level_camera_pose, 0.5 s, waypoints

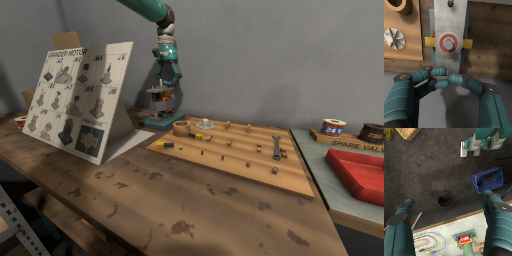R 393 3 -203, 0 100 0, -71 0 70, 126, tips 0 -75 146, 12 74 147, -12 74 147. L -98 56 597, 0 100 0, -91 0 41, 0, tips 0 10 130, 12 -11 132, -12 -4 129. Base. Head 44 23. Camera 198, 0 38 92, 100 0 0
R598501199500600500429500570126t500500500i500500500m500500500 L476514399500600500409500541000t500500500i500500500m500500500 B500500500 E500500

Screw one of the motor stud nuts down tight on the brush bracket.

L475514399500600500406500467000t500496499i500503499m500499502
